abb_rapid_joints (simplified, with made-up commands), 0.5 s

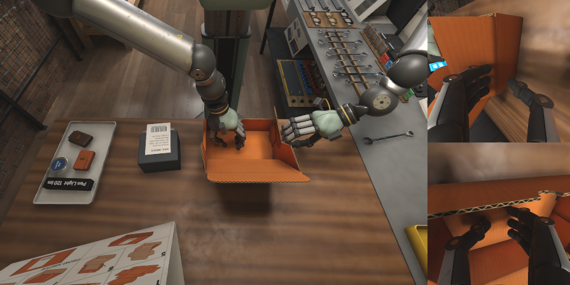R joints 93 27 -120 113 -44 -17 79, 474 -32 27, 19 28 -94, -2 96 29, 28, tips 0 -23 145, 23 23 147, 0 23 147, -23 23 147. L joints 87 58 -112 103 -30 24 44, 514 142 90, 4 -73 -68, 12 68 -72, 29, tips 0 25 145, 23 -21 146, 0 -22 147, -23 -23 147. Torso joints 787. Base. Camera 823 -118 612, -52 4 -86, 6 100 2
T_ROB_R: MoveAbsJ [92.6,27.3,-119.6,112.6,-43.9,-16.8,79.0], v10, fine, tool0;
T_ROB_R: g_MoveTo 27.8;
T_ROB_R: Set_thumb [0.0,-22.7,144.7];
T_ROB_R: Set_index [23.0,22.6,146.8];
T_ROB_R: Set_middle [0.0,22.8,146.5];
T_ROB_R: Set_ring [-23.0,22.8,146.8];
T_ROB_L: MoveAbsJ [86.8,57.9,-112.1,102.8,-30.0,24.2,43.6], v10, fine, tool0;
T_ROB_L: g_MoveTo 28.8;
T_ROB_L: Set_thumb [0.0,24.7,145.0];
T_ROB_L: Set_index [23.0,-21.3,145.9];
T_ROB_L: Set_middle [0.0,-21.8,146.5];
T_ROB_L: Set_ring [-23.0,-23.2,146.8];
Set_torso [787.3];
Set_base [0.0,0.0,0.0];

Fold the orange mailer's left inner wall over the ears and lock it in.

T_ROB_R: MoveAbsJ [91.0,27.6,-120.2,111.3,-41.8,-17.0,76.9], v20, fine, tool0;
T_ROB_R: g_MoveTo 41.8;
T_ROB_R: Set_thumb [0.0,-36.7,147.6];
T_ROB_R: Set_middle [0.0,22.9,146.5];
T_ROB_R: Set_ring [-23.0,22.5,146.8];
T_ROB_L: MoveAbsJ [95.7,46.4,-114.1,105.8,-46.4,10.8,56.8], v100, fine, tool0;
T_ROB_L: g_MoveTo 30.9;
T_ROB_L: Set_thumb [0.0,25.3,145.0];
T_ROB_L: Set_index [23.0,-26.0,148.0];
T_ROB_L: Set_middle [0.0,-24.0,147.2];
T_ROB_L: Set_ring [-23.0,-23.5,146.8];
